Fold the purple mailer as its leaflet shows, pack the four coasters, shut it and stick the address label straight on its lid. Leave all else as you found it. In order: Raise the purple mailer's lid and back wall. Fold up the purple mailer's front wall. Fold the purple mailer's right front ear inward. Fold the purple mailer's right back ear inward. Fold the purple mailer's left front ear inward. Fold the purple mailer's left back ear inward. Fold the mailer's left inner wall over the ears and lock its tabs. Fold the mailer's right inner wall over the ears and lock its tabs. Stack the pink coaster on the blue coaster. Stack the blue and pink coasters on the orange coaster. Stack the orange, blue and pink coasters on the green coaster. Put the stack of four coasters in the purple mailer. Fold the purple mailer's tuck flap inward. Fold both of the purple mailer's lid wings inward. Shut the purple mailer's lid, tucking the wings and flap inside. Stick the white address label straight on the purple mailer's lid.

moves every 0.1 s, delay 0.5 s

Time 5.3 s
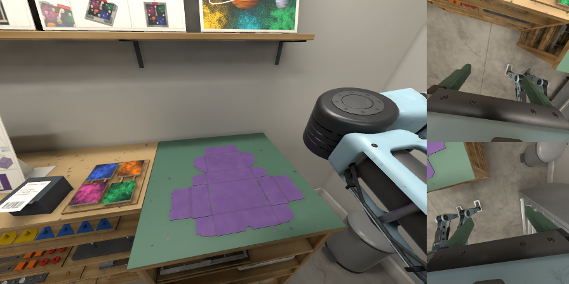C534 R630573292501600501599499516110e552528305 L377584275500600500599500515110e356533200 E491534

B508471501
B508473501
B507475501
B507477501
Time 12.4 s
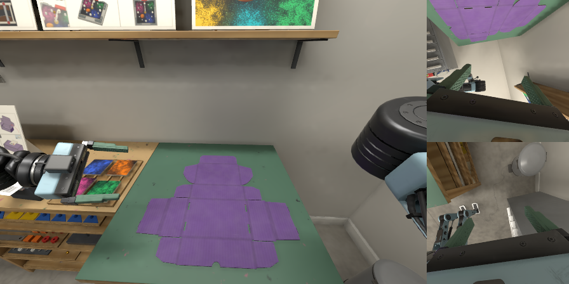C534 R640573265501600500600499496110e568528293 L445567316590532529487456589110e355543235 E502534

L527482549416497431500
L533492546415501434500
L539501542414504436500
L546511537413507439500
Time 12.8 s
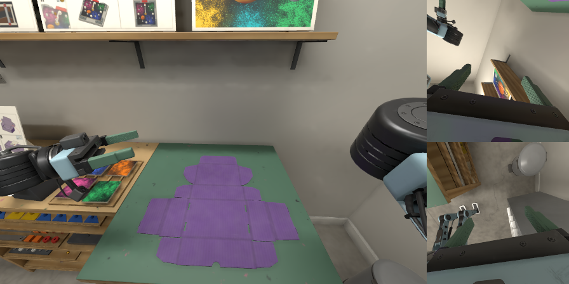C534 R640574265501600500600499496110e568529293 L454548325591490541463527589110e356546241 E502534

L553520530414507443500
L559527522417507449500
L562533512421506456500
L562537502427504464500
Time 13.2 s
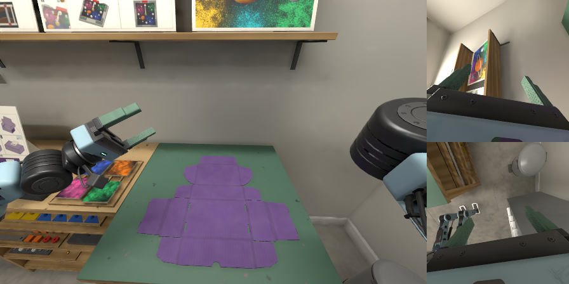C534 R640574265501600500600499496110e568529293 L460541335579473555493585552110e360547251 E502534

L557538492436502473500
L546533485449499484500
L535529482458497490500e574392502
Re501502500 L529530479460494493500e550438501
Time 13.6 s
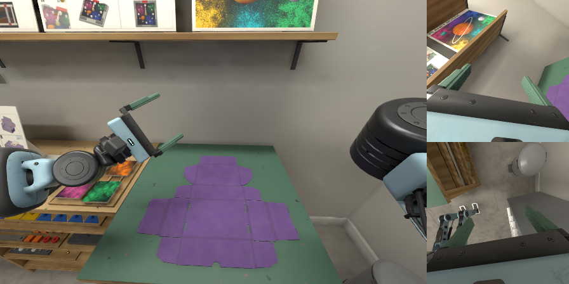C534 R640574265501600500600499496110e568529293 L474543343570480568544587480110e368545265 E502534

L525530477463492497500e520484506
Re500502500 L520530476467489503500e503506508
L517527475470484509500
Re501503502 L516525474472480516500
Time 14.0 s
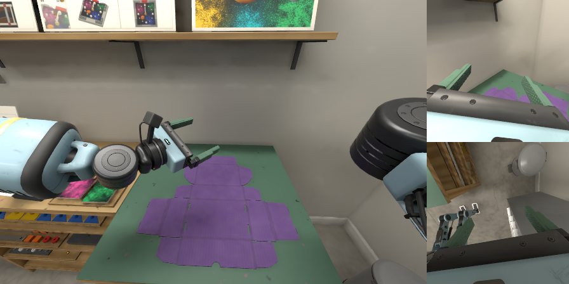C534 R640574265501600500600499496110e568529293 L495556339571512569563531429110e386521279 E502534

Re502504504 L514523475474476522500
Re502504505 L511522477475472528500
Re501497504 L510513480478469534500
Re501498504 L507515478477465539500
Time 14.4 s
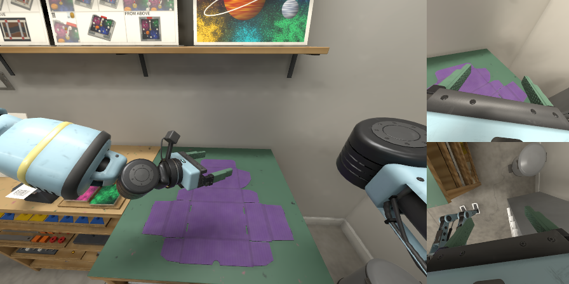C534 R640583269501600501600499496110e568537296 L502576334575532558564491424110e400514286 E502534

Re501499504 L507512481480462544500
Re501500504 L505512480480458548500
Re501500504 L503512479480455551500
Re501499504 L504508482482454555500
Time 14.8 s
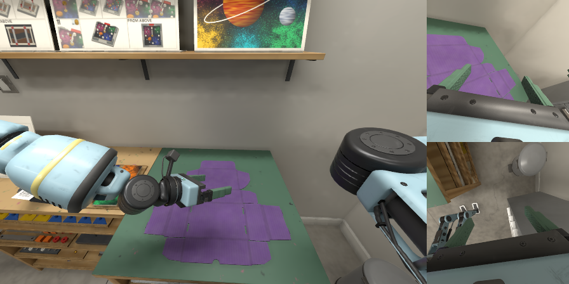C534 R640587271501600500600499496110e568543298 L501592326576544548564464432110e399521289 E502534

Re501499504 L501508481482451557500
Re501499504 L502506482483450560500
Re501500504 L501505483483448561500
Re501500504 L504502484484448563500e498496494
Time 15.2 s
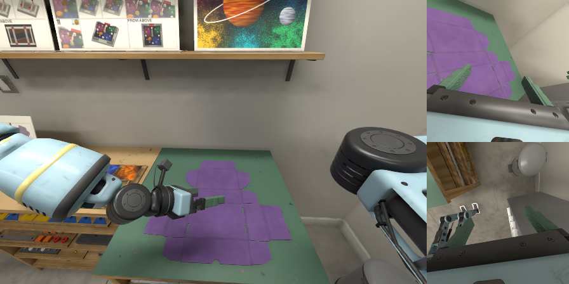C534 R640587271501600500600499496110e568542298 L496598320573551546568455442110e399518288 E502534

Re501500504 L506501486484448564500e498496494
Re501499504 L504501485484447564500e497494493
Re501499504 L502501484484446564500e497494492
Re501499504 Le497495493
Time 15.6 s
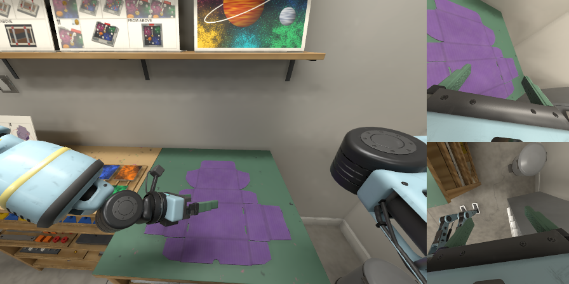C534 R640587271501600501600499496110e568542298 L490601317569554547572452449110e398516286 E502534

Re501500504 Le498496494
Re501500504 Le498496494
Re501500504 Le497496494
Re501499504 Le497496494
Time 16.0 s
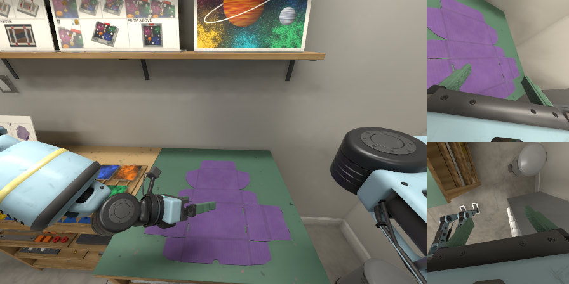C534 R640587271501600500600499496110e568542298 L489601317568555548573452451110e398515286 E502534

Re501499504 Le497496493
Re501499504 Le497496493
Re501500504
Re501500504
L500500500500500500500
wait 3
L498499501
L495497503
L492495504500499500500
L489494505e493494492
L487493506500499499500e491493490
L484491507500498499500
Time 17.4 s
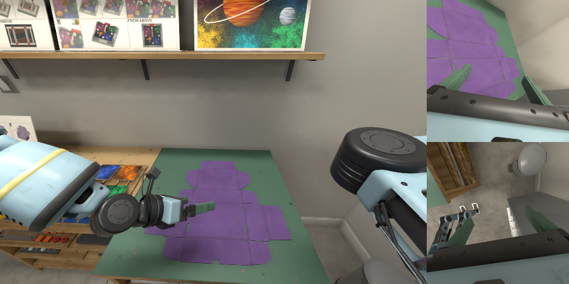C534 R640587271501600500600499496110e568542298 L489601317568555548573452451110e398515286 E502534

L481490507
L479487507499498499500e484491481
L477487507499498499500e484491479
L474487506499498499500e481492477
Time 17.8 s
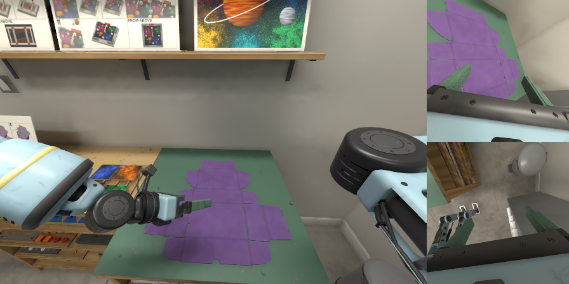C534 R640587271501600500600499496110e568542298 L486600318568555549573452452110e396513283 E502534

L472486505498497499500
L471486504498497499500
L470488502497497499500e478499471
L469487501497497498500e479500468
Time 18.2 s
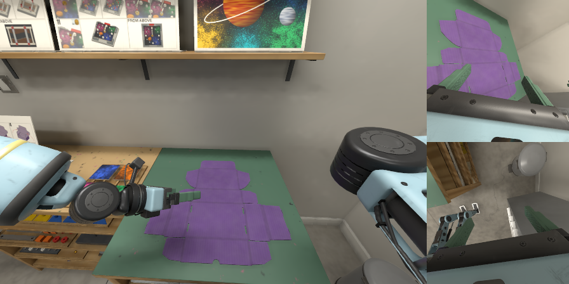C534 R640587271501600500600499496110e568542298 L478595321567554550574451454110e389510276 E502534

L469489498497496498500
L469492495496496498500
L471492494495497498500
L472496492494497497500
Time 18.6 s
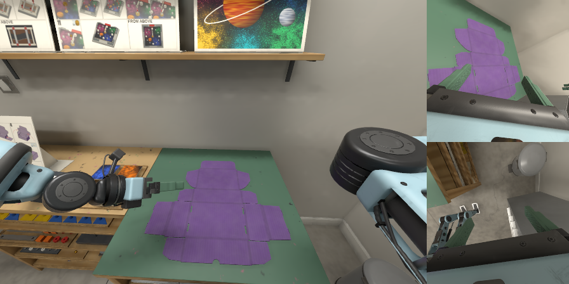C534 R640588271501600500600499496110e568543298 L466589324566555551575449458110e380508266 E502534

L475498491494497497500e479521470
L478501489494498497500e480526472
L481505489493498498500e483529475
L485508488492499498500e485533479
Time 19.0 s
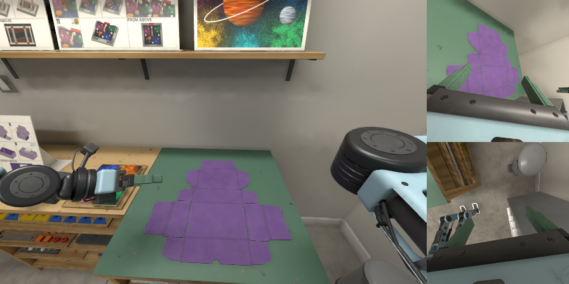C534 R640587271501600500600499496110e568542298 L454584323565555552575445464110e370509251 E502534

L489510488492500498500e487535483
L493511489492500498500e490536487
L498515489491500499500e492539493
L502515490491501500500
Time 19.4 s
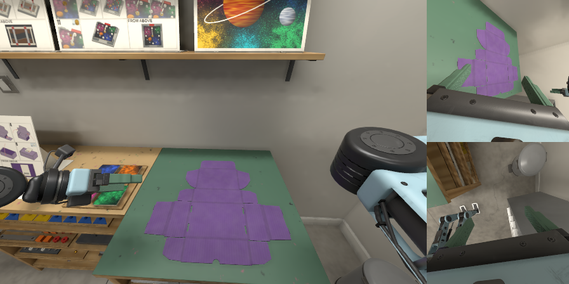C534 R640587271501600501600499496110e568542298 L442583319565557550574439472110e361518238 E502534

L505514493492502501500
L509518493491503501500e500547509
Re501501501 L512515496492503503500e503545513
L515513498494503505500e506536520
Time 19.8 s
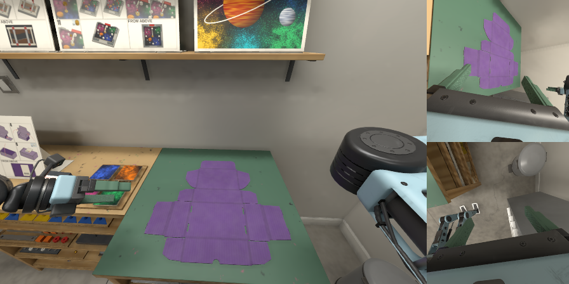C534 R640587271501600501600499496110e568543298 L436587314567560544572434480110e355534230 E502534

Re499495497 L520503499495504507500e510530526
L524510501494505509500e514532534
L521518504494504509500e515529534
L517509505497503510500e514519532
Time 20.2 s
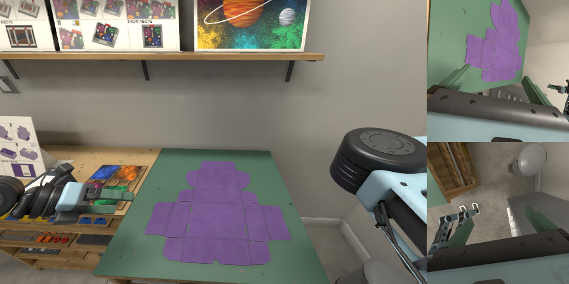C534 R640587271501600500600499496110e568543298 L438593310567565535572432488110e354551231 E502534

L517503505499502510500e515514533
L517501506500501511500e517510533
L515500508501501512500e518506533
L514498510502501512500e518501532
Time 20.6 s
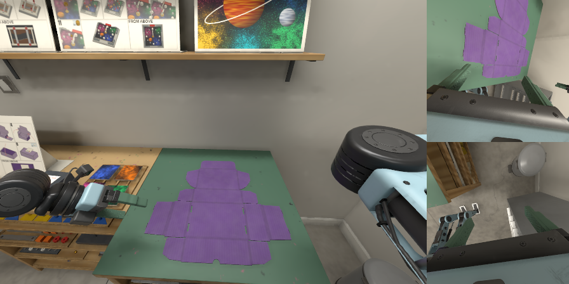C534 R640587271501600501600499496110e568542298 L445600310563574524577437490110e357564241 E502534

L512498510503500511500e518499530
L511494510504499511500e518496528
L510493509505498511500e518494527
L509491510506498511500e518491525
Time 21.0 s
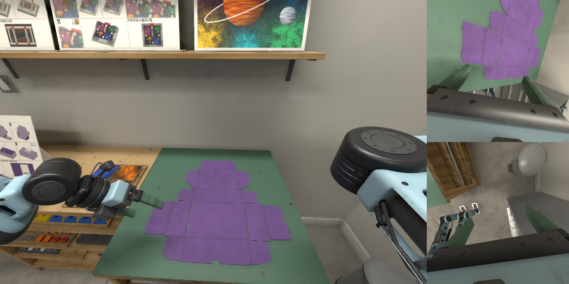C534 R640587271501600500600499496110e568542298 L453602312552583520586449489110e364571255 E502534

L508491509505498510500e517491523
L507490509505498509500e516490520
L506491508506498508500e514491517
L505490507506498507500e512490514
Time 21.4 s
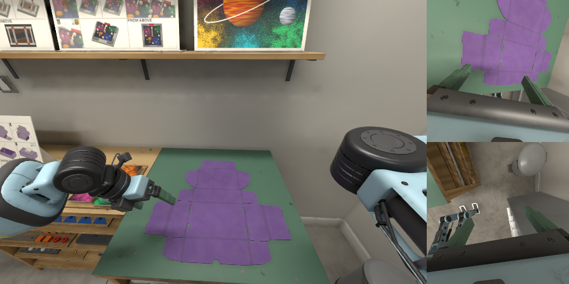C534 R640587271501600500600499496110e568542298 L458601316537590524593466487110e372571268 E502534

L504492506505498506500e511491512
L503492506504498505500e510492510
L503494504503498504500e508494508
L502495503503499503500e506495506
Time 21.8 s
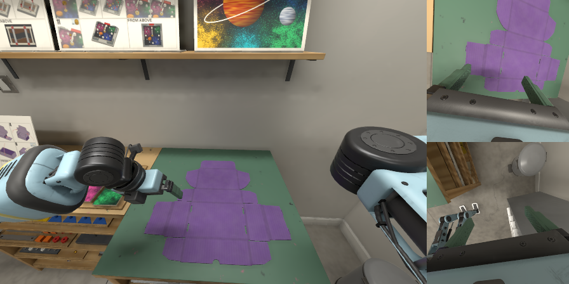C534 R640587271501600500600499496110e568542298 L461597320523592531597479488110e379567278 E502534

L501496502502499502500e503496504
L500498501501500501500
L500499500
hold
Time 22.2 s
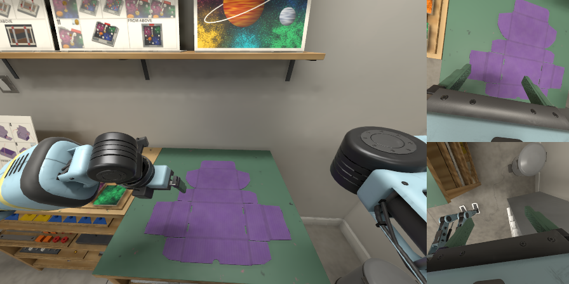C534 R640587271501600500600499496110e568542298 L463593323513591539599490490110e384563284 E502534

hold
R510497511497494491500
R520493522493487482500
R522491528491484479500
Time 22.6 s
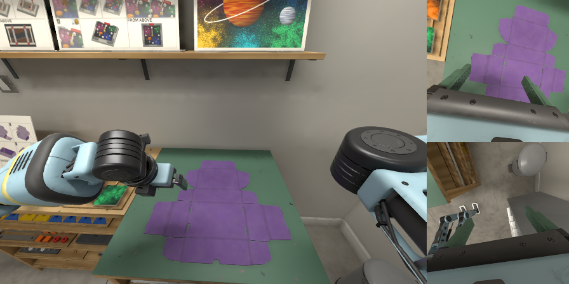C534 R640587271501600500600499496110e568542298 L464591324508590543599495491110e386561286 E502534

R522491528492485478500
R523490528492485478500
R524490529492484478500
R523490529492484479500
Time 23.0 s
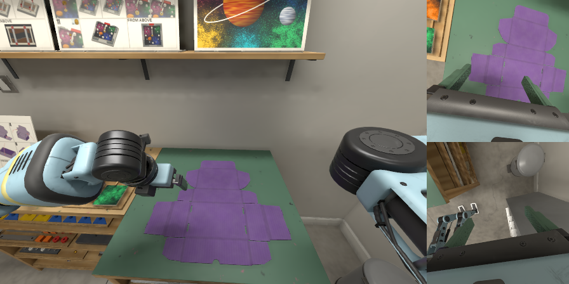C534 R642586272506600499600494499110e566543298 L464591324508590543599495491110e386561286 E502534

R522489529492484479500
R522488529492485478500
R522488529492485478500
R521488530492484478500
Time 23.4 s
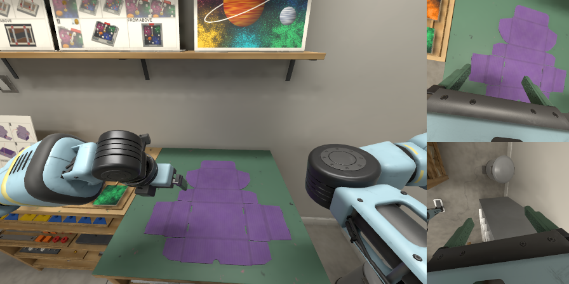C534 R652582284539592491590464524110e557553298 L464591324508590543599495491110e386561285 E502534

R521488531492484479500
R521488531492484479500
R520487531493485478500
R520487531493485478500
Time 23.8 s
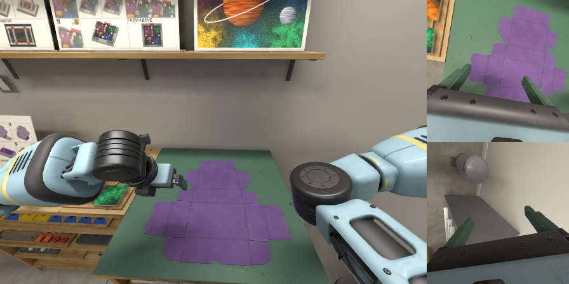C534 R662577297567574493567444549110e552563296 L464591324508590543599495491110e386561285 E502534

R520487531492484478500
R519486531492484478500
R519487532492484479500
R518486532492484478500
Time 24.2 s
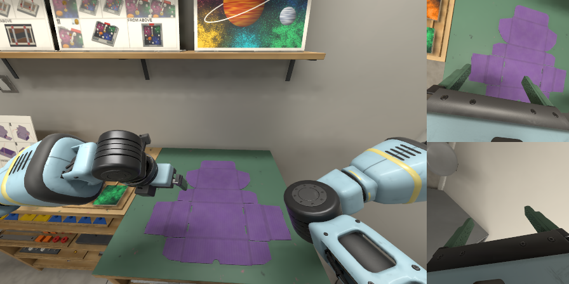C534 R671572311587549504533435568110e552574294 L464591324508590543599495491110e386561285 E502534

R517486532492484478500
R517487532492484478500
R517487532492484478500
R516487532492484479500
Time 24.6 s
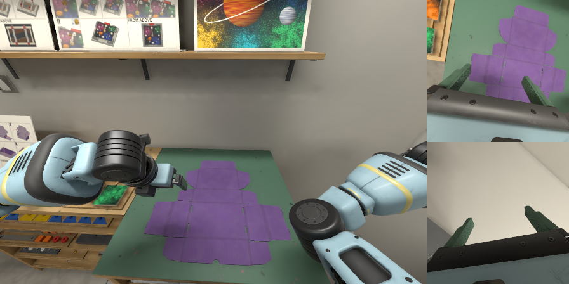C534 R679566324596520521495439579110e559586290 L464591324508590543599495491110e386561285 E502534

R514488530493485480500e564507464
R509494518495490487500
hold
hold
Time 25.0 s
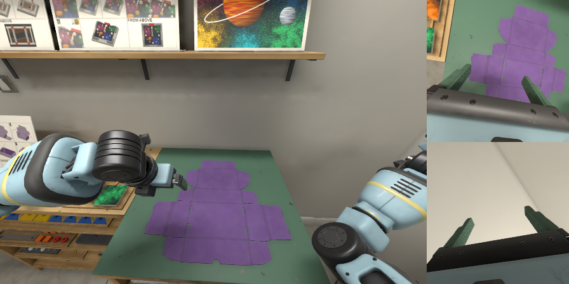C534 R686560339591493542459457581110e575598281 L464591324509590543599495491110e386561285 E502534

hold
hold
hold
R501500500
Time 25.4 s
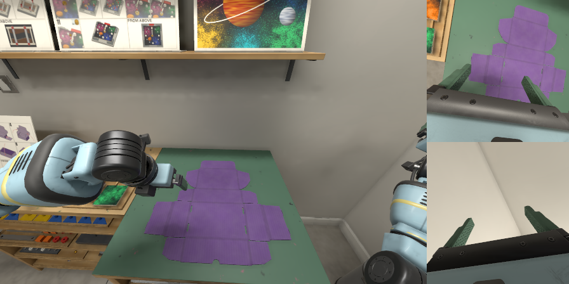C534 R691556350577476559436479574110e597602269 L464591324508590543599495491110e386561286 E502534

R501500500
hold
hold
hold
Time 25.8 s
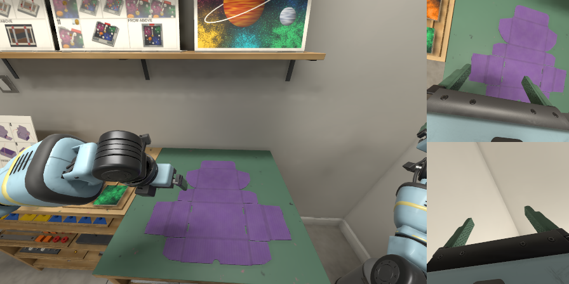C534 R691556350576476560435480573110e599602268 L464592324508590543599495491110e386561285 E502534

R484495511497497489460e504504493
R468490523493495478460e507505489
R462489529491494474460e505503493
R461489529491493473460
R460490529491493473460
R460490529491493473460
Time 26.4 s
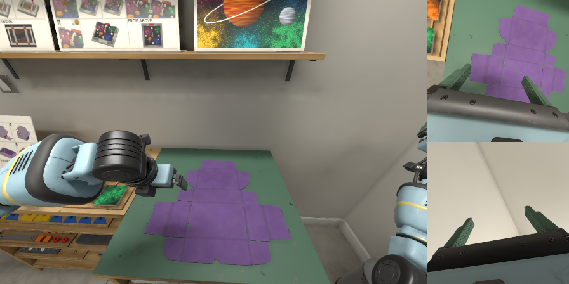C534 R691556350576476560435480573110e599602268 L464591324508590543599495491110e386561285 E502534

R461490529491493474460
R461491528491493474472
R460492528491493473500
R460494527491493473500e514485503
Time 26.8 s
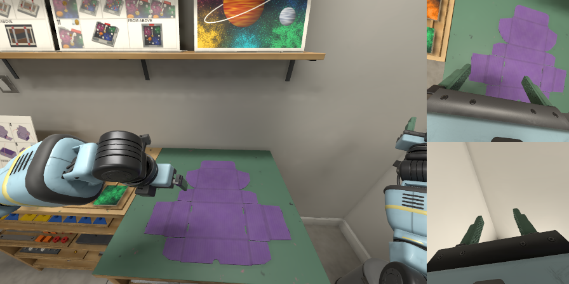C534 R676551361559459570428513568057e601603265 L464592324508590543599495491110e386561285 E502534

R461499524490492474500
R462506519489492475500
R462515513488492476500
R462522508487491476500
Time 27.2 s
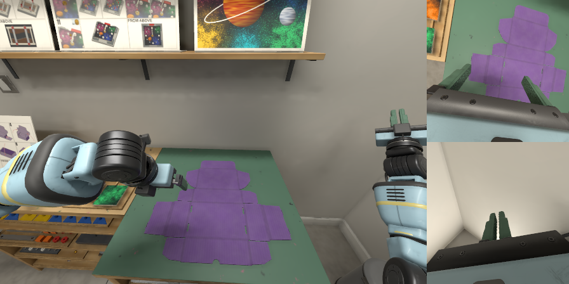C534 R659547374533451581434549557000e603600267 L464591324508590543599495491110e386561285 E502534

R463526505486491476500
R464528504486491477500
R464528504485491477500
R464529504485490476500
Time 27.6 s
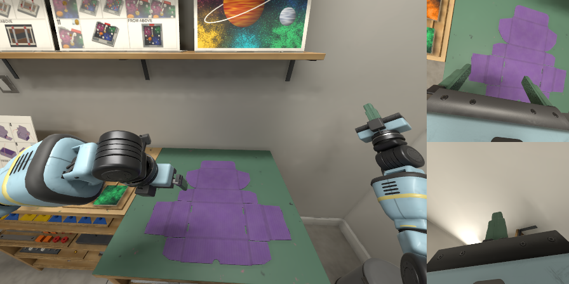C534 R642547384505456590455579542000e609594267 L464592324508590543599495491110e386561285 E502534

R465528503486490477500
R464529502486491477500
R463528501486492476500e509476505
R462528500486492476500
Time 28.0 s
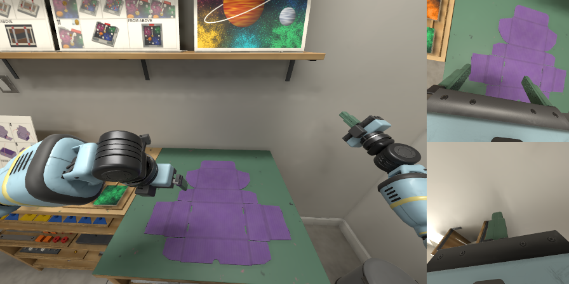C534 R626558387482477596483596520000e618590262 L464592324508590543599495491110e386561286 E502534

R459527497485492476500
R455527495485493476500
R454526493486494476500
R454526493486494476500
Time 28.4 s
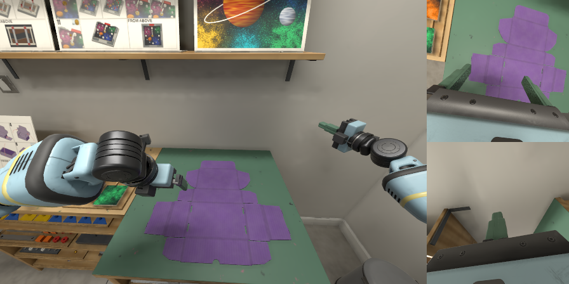C534 R610571389466507594516599498000e623582261 L464592324508590543599495491110e386561285 E502534

R453524492485494475500
R454524492486495475500
R455524492486495476500e471489529
R455524492486494476500e464488531
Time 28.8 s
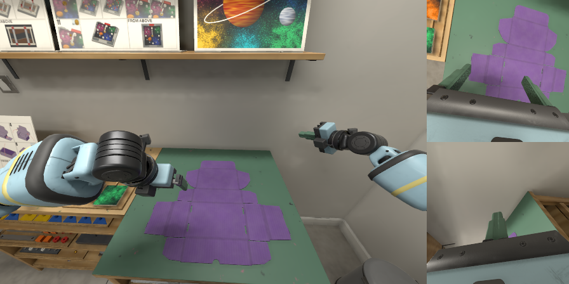C534 R595582388464536586547587484000e624573266 L464592324508590543599495491110e386561286 E502534

R456522492486494475500e457489531
R456522491486495475500e450490530
R456523491485495476500e443491528
R459520492486495477500e441492523
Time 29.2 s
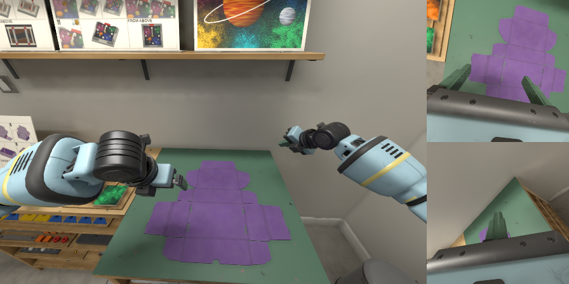C534 R573594385478567571579555473000e616570276 L464592324508590543599495491110e386561286 E502534

R474512494492497486500e461495513
R491504497497499495500
hold
hold
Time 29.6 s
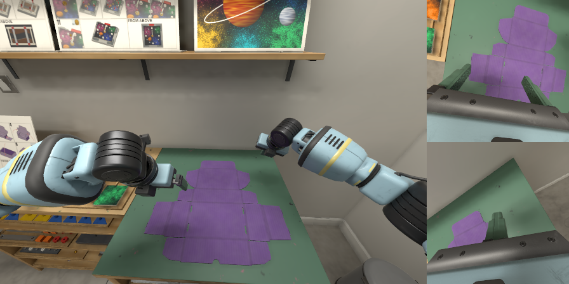C534 R557603382498582557594521472000e598565289 L464591324508590543599495491110e386561286 E502534

R500500501
hold
R500504500e500512499 L500504500e503511501
R500514499e498534499 L500512500499500500500e507533503
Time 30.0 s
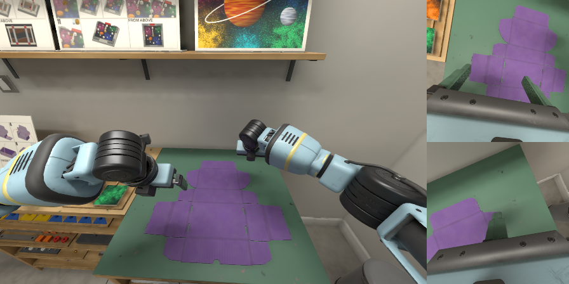C534 R543609379518588543597492476000e582563295 L464592324509590543599495491110e386561286 E502534

R500524499499500500500e495552499 L500522500e510550505
R501525500e492556499 L500524500e512554505
R501521501e490551498 L500521501e512550504
R501514501e488544498 L500516500e512543504
